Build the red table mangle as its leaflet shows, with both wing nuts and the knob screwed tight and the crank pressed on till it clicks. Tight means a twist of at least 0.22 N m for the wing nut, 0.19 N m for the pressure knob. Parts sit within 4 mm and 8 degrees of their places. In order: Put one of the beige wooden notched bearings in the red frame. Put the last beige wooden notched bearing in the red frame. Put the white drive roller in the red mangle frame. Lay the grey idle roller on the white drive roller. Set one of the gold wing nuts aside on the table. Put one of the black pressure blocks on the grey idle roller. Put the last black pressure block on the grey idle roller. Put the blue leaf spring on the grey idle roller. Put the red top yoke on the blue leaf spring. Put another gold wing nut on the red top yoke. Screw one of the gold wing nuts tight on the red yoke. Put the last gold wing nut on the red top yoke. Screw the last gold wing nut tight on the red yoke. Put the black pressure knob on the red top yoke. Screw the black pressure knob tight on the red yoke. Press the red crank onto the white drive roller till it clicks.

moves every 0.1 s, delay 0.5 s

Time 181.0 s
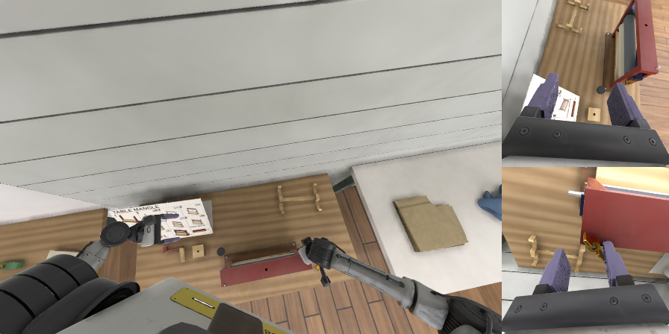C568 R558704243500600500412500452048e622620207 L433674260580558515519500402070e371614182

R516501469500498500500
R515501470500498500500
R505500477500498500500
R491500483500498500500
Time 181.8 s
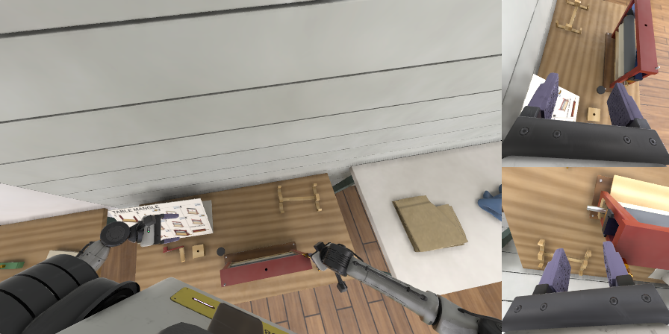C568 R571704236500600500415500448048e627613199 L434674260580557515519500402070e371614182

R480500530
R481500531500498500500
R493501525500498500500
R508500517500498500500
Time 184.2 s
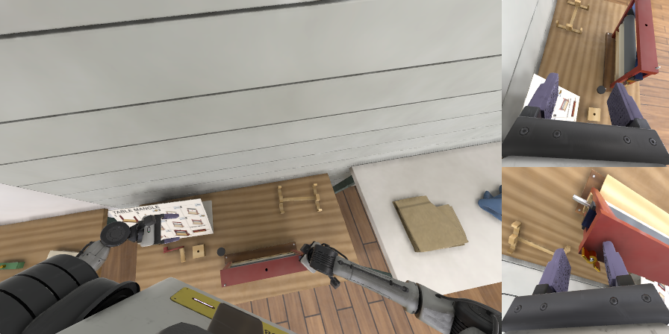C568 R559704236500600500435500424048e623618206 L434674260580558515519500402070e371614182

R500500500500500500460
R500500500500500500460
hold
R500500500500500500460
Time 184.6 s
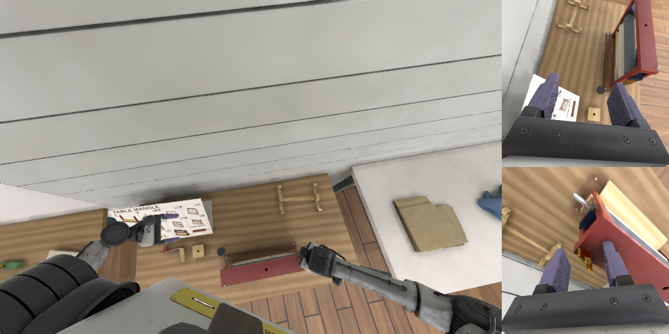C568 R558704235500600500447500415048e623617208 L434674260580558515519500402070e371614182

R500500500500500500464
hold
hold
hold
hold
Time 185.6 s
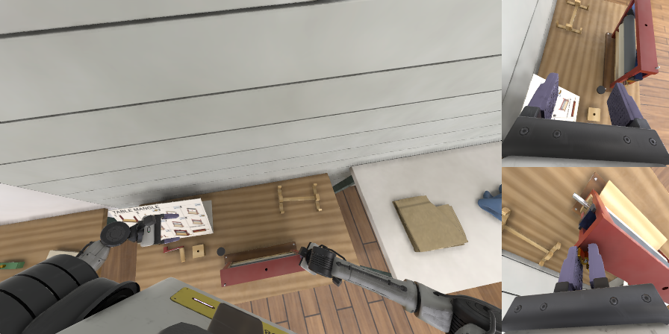C568 R558704235500600500447500415013e623617208 L434674260580558515519500402070e371614182

R501500501500558500500
R501500501500554500500e495509482
R501500501500535500500
R501500501500514500500
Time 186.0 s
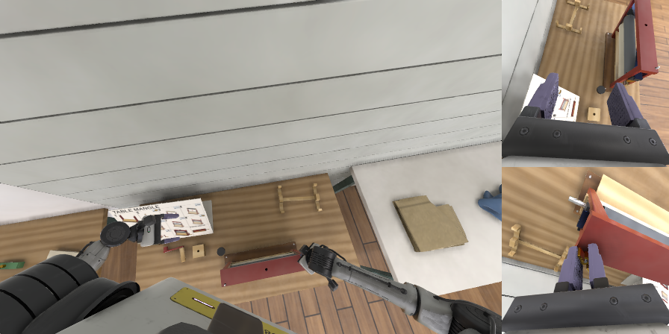C568 R558704235500600500423500437012e623619204 L433674260580558515519500402070e371614182

hold
hold
R501500501500501500531
hold
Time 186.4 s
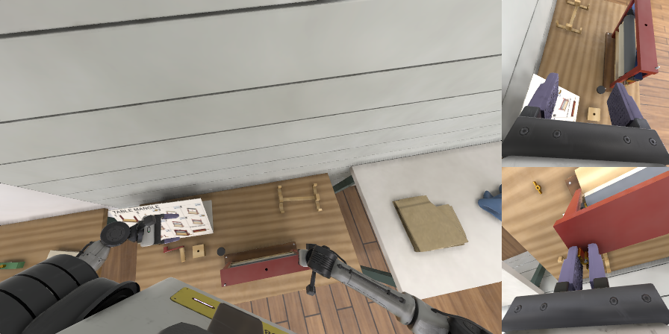C568 R558704235500600500401500512013e620623196 L433674260580558515519500402070e371614182

hold
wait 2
R500500500500501500500
R500500499
hold
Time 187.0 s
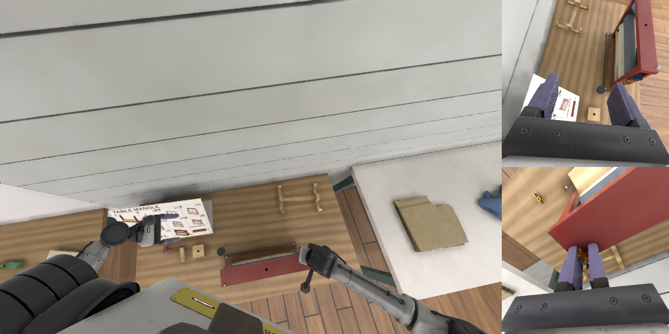C568 R558704235500600500403500523013e620624195 L433674260580558515519500402070e371614182

R500498499
R499488500500499500500
R501476499499498500500
R513470493496495501500
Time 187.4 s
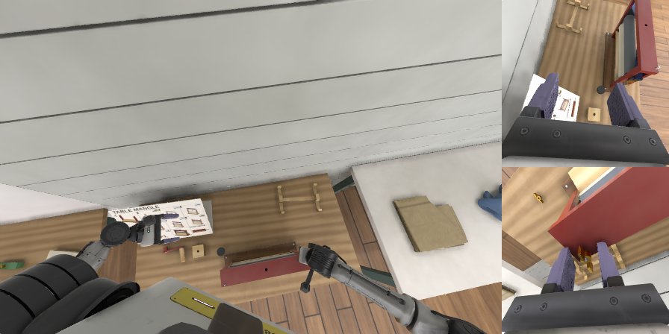C568 R558704236500600500403500524039e620624195 L434674260580558515519500402070e371614182

R527473486492492502500
R540487480489489502500
R545505478487487502500
R543524478487488502500
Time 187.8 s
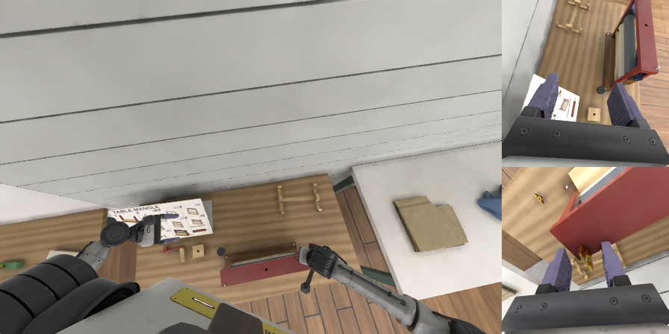C568 R558702235500600500403500524044e621623195 L434674260580558515519500402070e371614182

R538536482488490501500e501498503
R529545486490491500500e494510510
R522550490492492499500e489520513
R515554491493494499500e484527515
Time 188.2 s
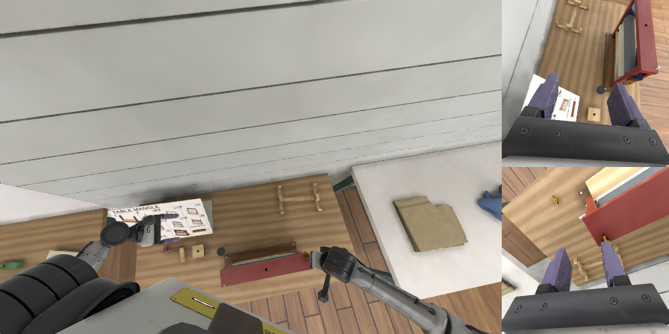C568 R568692230499600490401500513044e628612191 L434674260580557515519500402070e371614182

R511556493494494499500
R508556495495495500500
R506555497495496500500
R505554497495496499500
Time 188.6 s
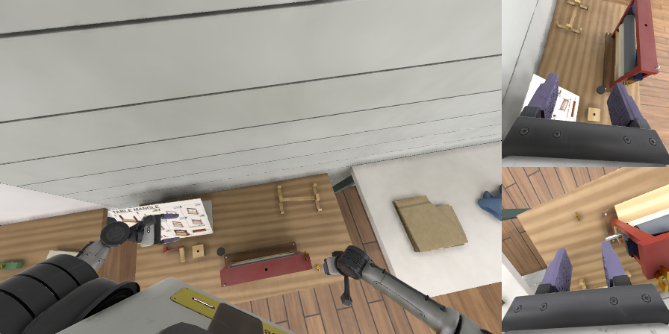C568 R584706223500596473400500497044e629610191 L434674260580558515519500402070e371614182

R503551499496496499500
R502541499498497499500
R502530499499498499500
R502515499
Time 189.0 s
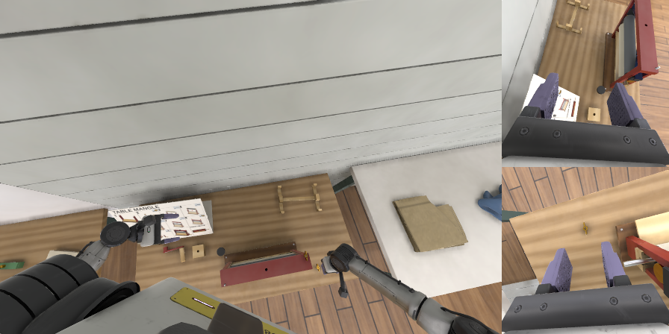C568 R589730220503593464401499489044e621623197 L434674260580558515519500402070e371614182

hold
R501500501
R501500500
R500501500
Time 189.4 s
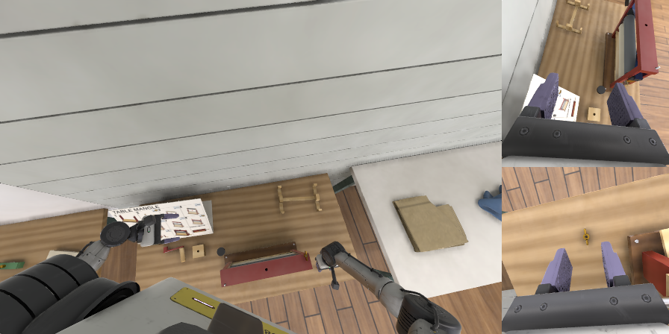C568 R591751219506591459401499484044e607636204 L433674260580558515519500402070e371614182

R500504499504500500500
R501508497508500501500
R501512495513500502500
R501515495517500503500e502500485
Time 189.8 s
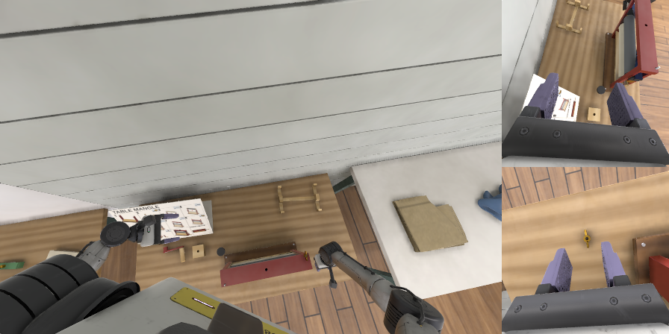C568 R591755219507591458401500483044e603639205 L434674260580558515519500402070e371614182

R501516495519500503500
R502516495519500503500
R501514496516500502500
R500512498513500502500
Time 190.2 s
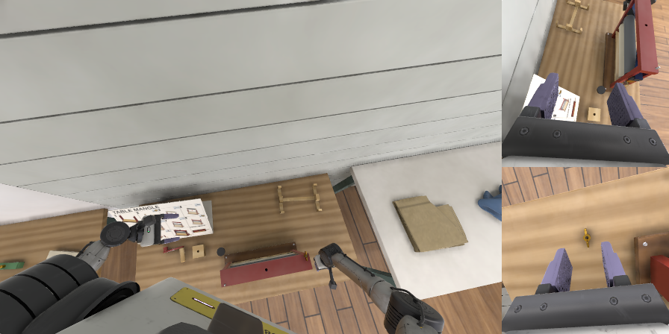C568 R591756219506593463401500483044e603639204 L434674260580558515519500402070e371614182

R499514499
R500517497503500500500
R500519499501500500500
R500518499
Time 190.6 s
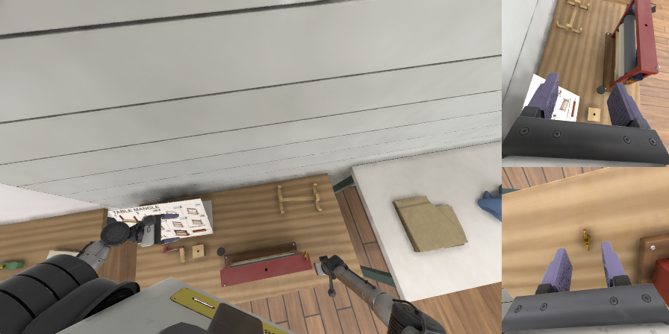C568 R592763216502599488401500483044e603640197 L434674260580558515519500402070e371614182

R501511501
hold
hold
hold
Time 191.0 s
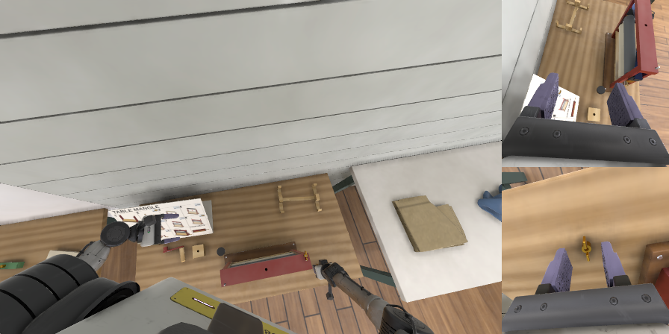C568 R592769215500600500401500483044e598644195 L434674260580558515519500402070e371614182

R499500501500500500460
R500500500500500500460
R500500500500500500460
hold
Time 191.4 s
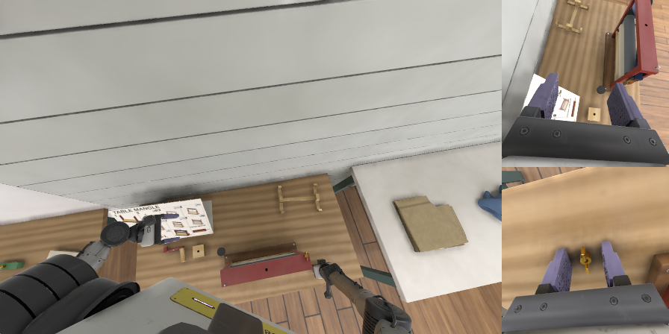C568 R592774215500600500401500483044e591648199 L434674260580558515519500402070e371614182

R500500500500500500460
hold
hold
hold
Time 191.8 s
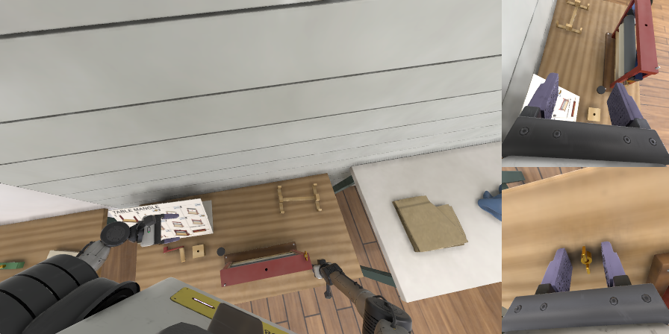C568 R592774215500600500401500483044e591648199 L434674260580558515519500402070e371614182

hold
hold
R499490499
R499479499
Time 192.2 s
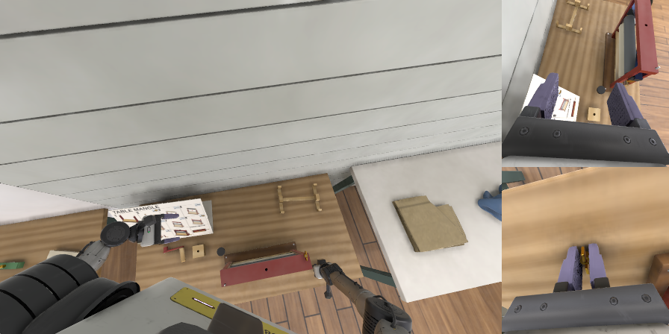C568 R592774215500600500401500483013e591648199 L434674260580558515519500402070e371614182

R502475499
R501478501
R499487501500500500500
R499495500
hold
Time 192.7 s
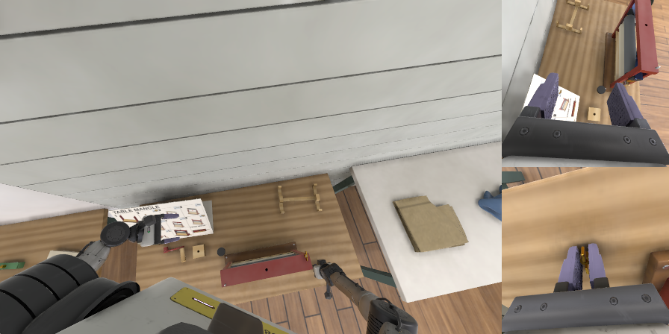C568 R591771215500600500401500483013e593647198 L433674260580558515519500402070e371614182

hold
hold
hold
B498503497
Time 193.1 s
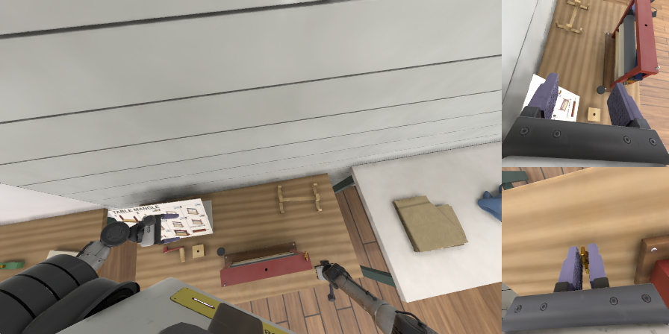C568 R592764215500600500401500483013e603640191 L434674260580557515519500402070e371614182

B494510487
B488520473
B482531458
B475540446
B469546436
B463549430
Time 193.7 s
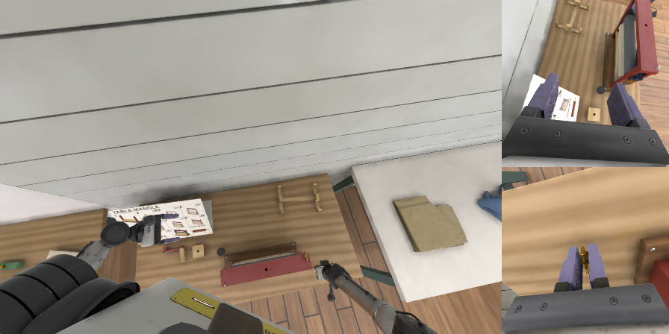C568 R592764215500600500401500483013e603640191 L434674260580557515519500402070e371614182

B458551425
B455549424
B454545427
B456539432
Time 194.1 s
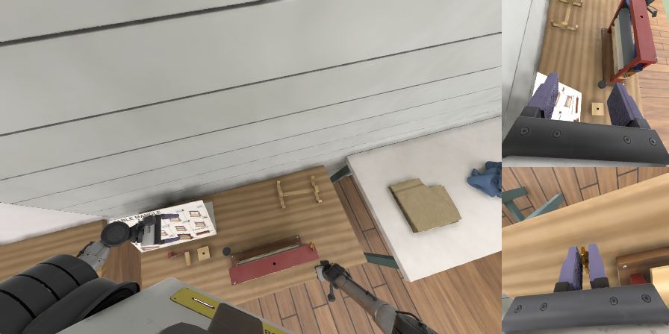C568 R592764216500600500401500483013e603640191 L434674260580557516519500402070e371614182

B460532440
B466524451
B474516464
B484509478
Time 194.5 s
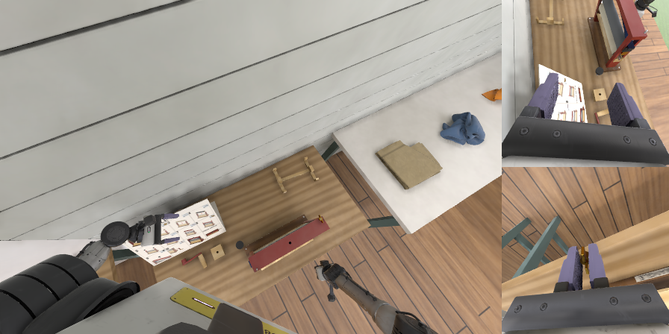C568 R592764215500600500401500483013e603640191 L434674260580558515519500402070e371614182

hold
hold
hold
hold
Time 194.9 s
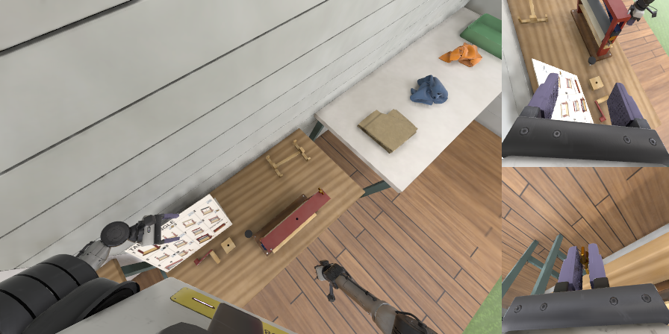C568 R591764215500600500401500483013e603640191 L433674259580558515519500402070e371614183

hold
hold
hold
R495494502499496500500
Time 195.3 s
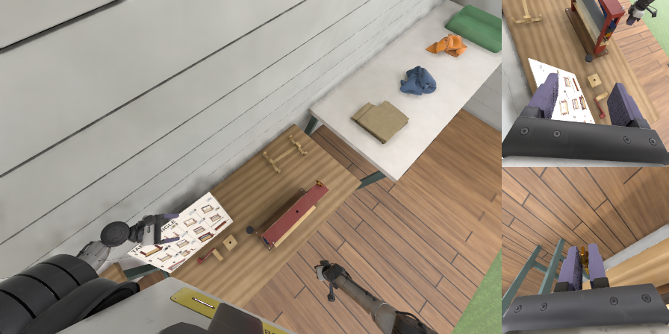C568 R592764215500600500401500483013e603640191 L434674260580558515519500402070e371614182

R490488504498491500500
R484482506497486499500
R480478507497483499500
R478475508496481499500
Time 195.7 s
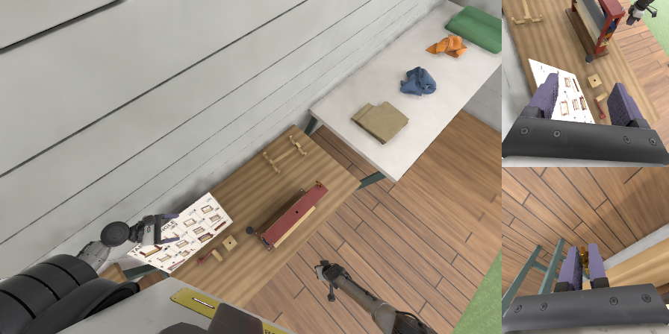C568 R592764215500600500401500483013e603640191 L434674260580558515519500402070e371614182

R479475508496480499500
R478475508496480498500
R477476508497481498500
R477476509497481498500
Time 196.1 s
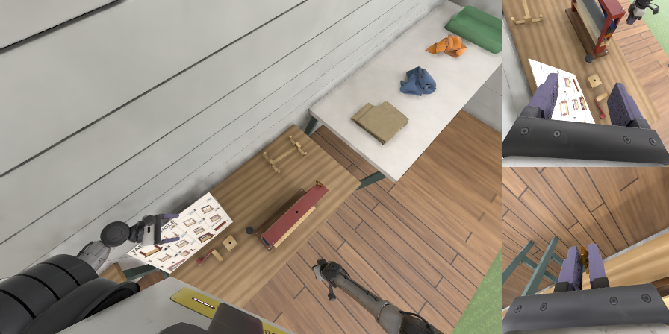C568 R587758217502600497405500468013e606638191 L434674260580557515519500402070e371614182

R478476509497480497500
R478475509497480497500e502496517
R478475509497481497500
R478475509497481497500
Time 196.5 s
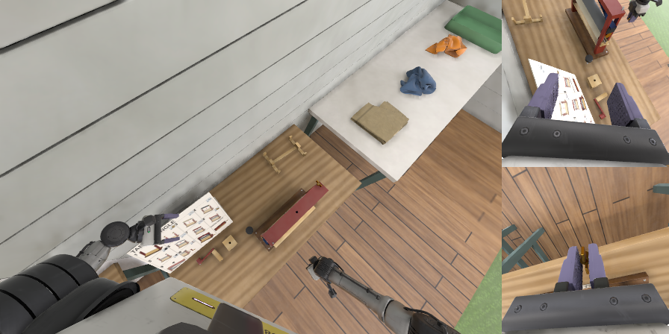C568 R577747220505600493418500443013e610634194 L434674260580557515519500402070e371614182

R477476508497481497500
R477476509498481497500
R478475510498481496500
R478475509498480496500
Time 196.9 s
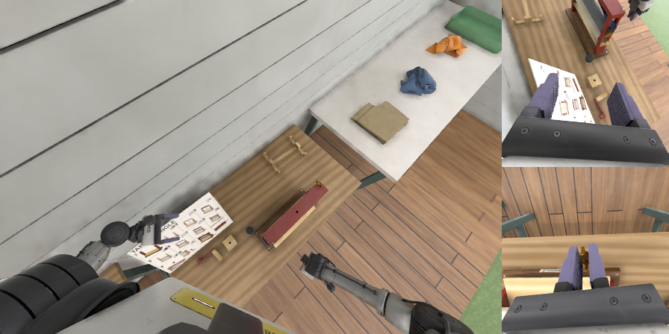C568 R568737224512599491438501422013e612632199 L434674260580558515519500402070e371614182

R478475509499480496500
R478475509499481496500
R477475510499481496500e490501525
R477475511500480496500e488501527
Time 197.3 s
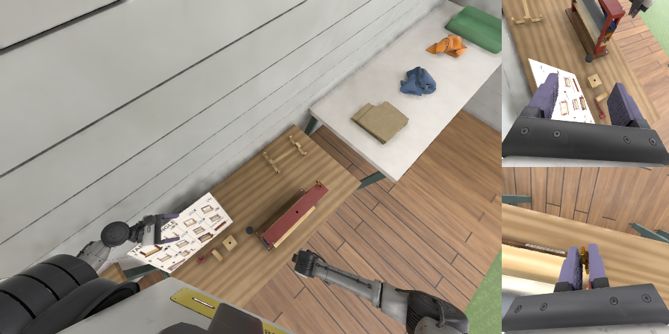C568 R559727227519598492462500408013e611632206 L434674260580558515519500402070e371614182

R477475510500480496500
R478475509500481496500
R478476510500481496500
R477475511501481496500
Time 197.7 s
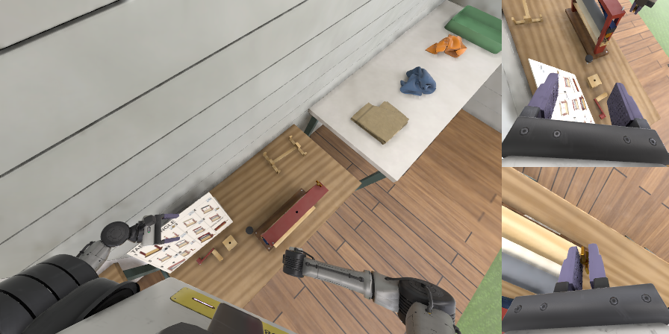C568 R549716231526597497490500401013e608633214 L434674260580558515519500402070e371614182

R477475510501480496500
R477475510502480496500
R477476510502481496500
R477476510502482496500
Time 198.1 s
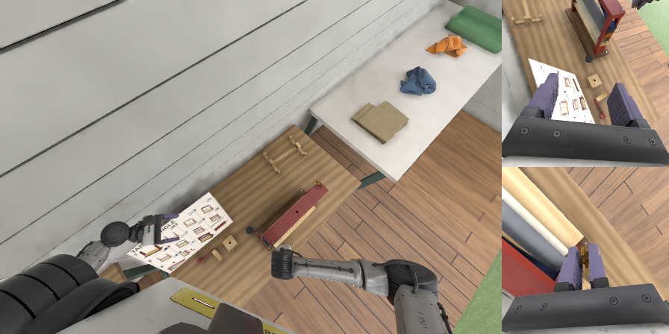C568 R540705235531595506518500402013e603633225 L434674260580558515519500402070e371614182

R479477509501482497500
R483481508501485498500e483493523
R488487506501490498500
R494494503501495499500
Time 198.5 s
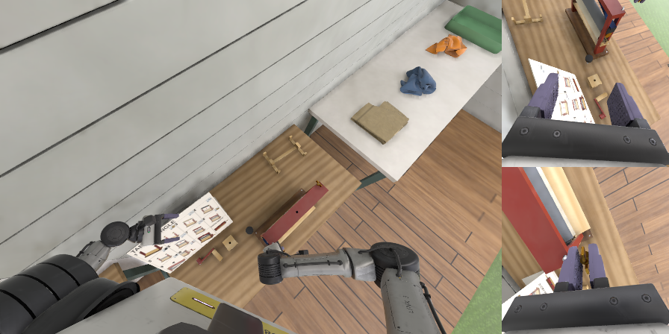C568 R530694239533593517546500411013e595633235 L434674260580558515519500402070e371614182

R498498501
hold
hold
R501504501497500503500
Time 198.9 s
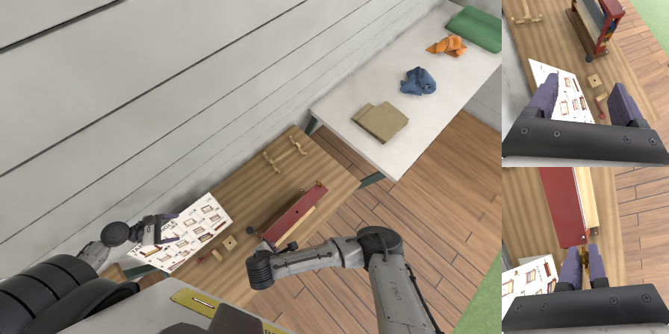C568 R522686243532591527565500424013e587630245 L434674260580558515519500402070e371614182

R503509502494500507500
R505514504491500511500
R505517505489500513500
R506519505487500515500
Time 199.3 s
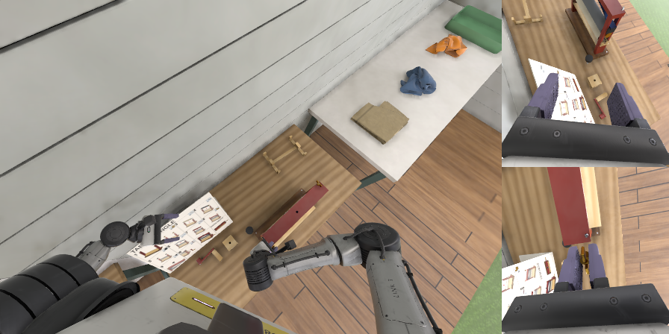C568 R521685243531591528567500426013e585630247 L434674260580558515519500402070e371614182

R506518505488500515500
R505514504490500512500
R502511502492500509500
R501513501495500505500
